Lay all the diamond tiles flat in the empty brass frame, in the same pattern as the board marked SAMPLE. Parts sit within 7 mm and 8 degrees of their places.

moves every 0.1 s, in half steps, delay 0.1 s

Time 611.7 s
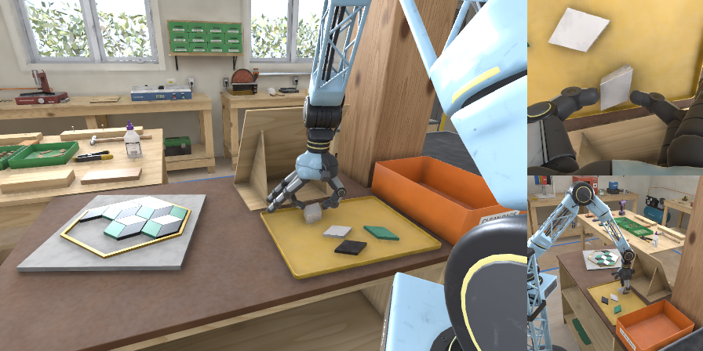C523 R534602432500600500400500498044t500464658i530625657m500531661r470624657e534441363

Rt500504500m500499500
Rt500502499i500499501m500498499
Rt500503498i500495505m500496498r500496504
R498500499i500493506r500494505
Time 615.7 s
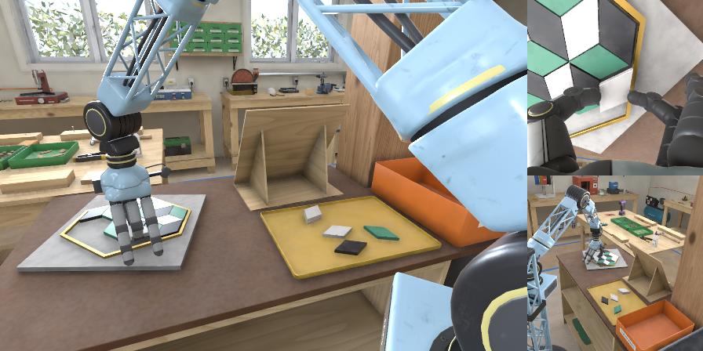C523 R419600399500600500552500415038t500467658i530611667m500529660r470611668e495454360

R498514499
R500512500
R501510498
R500508500
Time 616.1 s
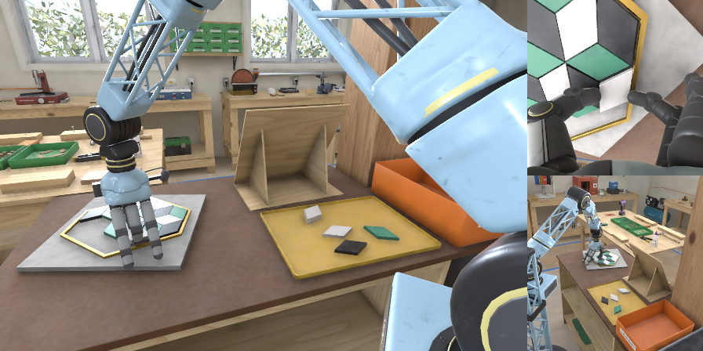C523 R418603399501600499552499415038t500467658i530611667m500529660r470611668e494456361

R499506502
hold
hold
hold
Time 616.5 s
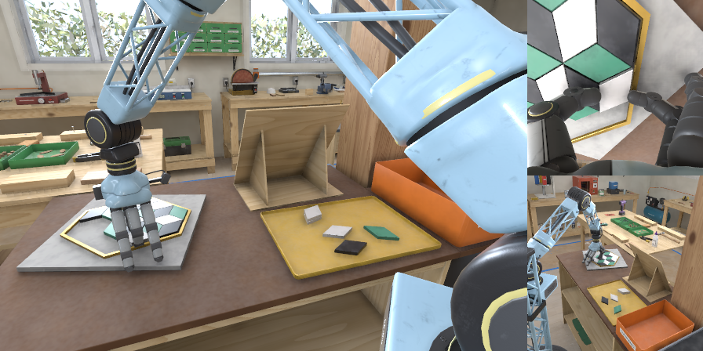C523 R418604399501600499552499415038t500467658i530611667m500529660r470611668e493456361

R500502500t500501499m500498499
Rt500501500m500499500
Rt500499500m500501500
hold
R500496500t500498500i500501499m500502500r500501499
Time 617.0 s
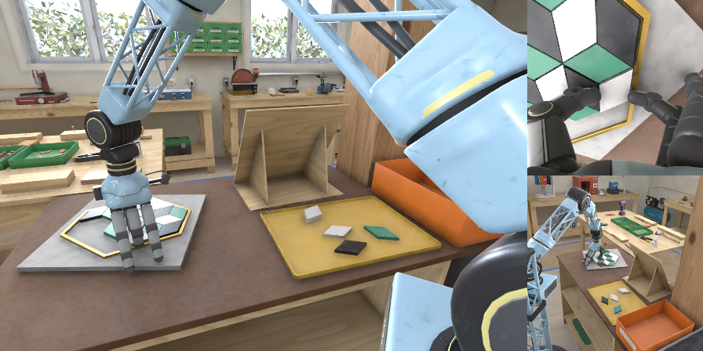C523 R418604399501600499552499415038t500467658i530611667m500529660r470611668e493457362

R500490500t500497500i500507495m500504500r500507495e497496493
R500486500i500510493r500510492e499492492
R501484498i500510493r500510492
R516484499498506499500i500507494r500508494
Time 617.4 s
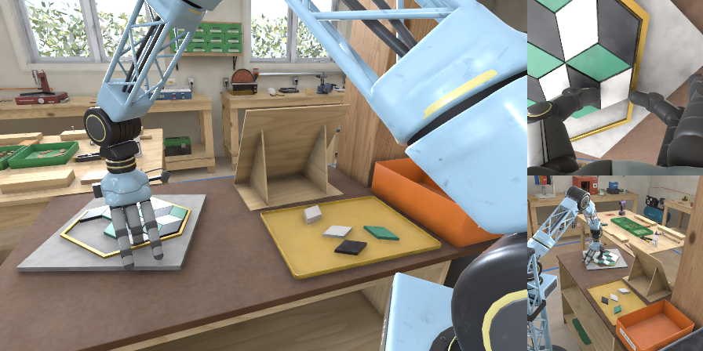C523 R418603399501600499552499415044t500465658i530616663m500532661r470616664e493455360

R533484502498516499500i500504496
R556486504500528500500
R579490507500540500500r500500499
R601494511500550500500i500501499
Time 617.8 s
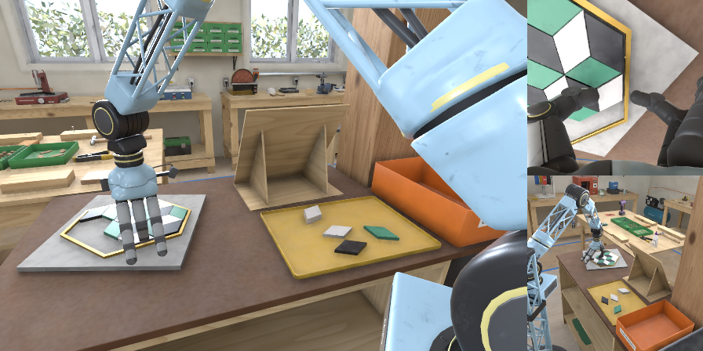C523 R425600399501600499541499409045t500464658i530623658m500533661r470624657e497451358

R615498514501556498500r500501499
R620500518501560498500
R619500519500560500500
R620500525498560499500
